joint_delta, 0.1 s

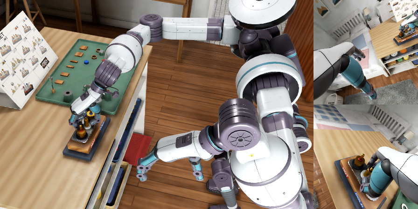R joints 116 9 -84 85 56 -67 56, 791 255 911, -4 9 -100, 90 43 0, 13, tips 24 34 134, 26 79 136, 9 55 81. L joints 15 78 72 104 87 -108 3, 451 679 1229, 1 0 -100, -100 0 -1, 119, tips 21 14 152, 30 -130 154, 6 -130 154. Torso joints 351. Camera 505 1171 1927, 0 -73 -68, -100 -6 6

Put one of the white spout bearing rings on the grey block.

R497499499498497502500487t501503498i500497499m500500501 L500500500500500500500500
